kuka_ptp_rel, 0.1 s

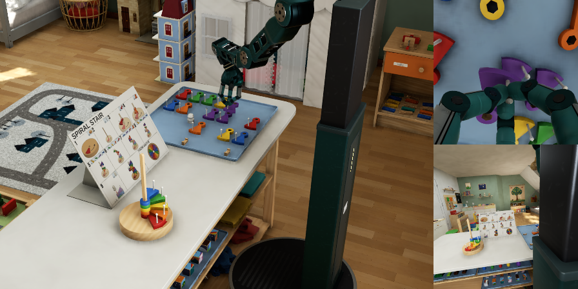R joints 36 37 47 -16 -116 -32, 428 -277 107, 10 2 -99, 99 -14 9, 0, tips 0 -5 151, 9 5 152, -6 3 152. Torso joints 754. Base. Camera -529 1862 1327, 37 -77 -52, -90 -43 1

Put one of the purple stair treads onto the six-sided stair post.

PTP_REL {A1 -1.76, A2 -0.70, A3 4.09, A4 -0.74, A5 -0.03, A6 -7.67}
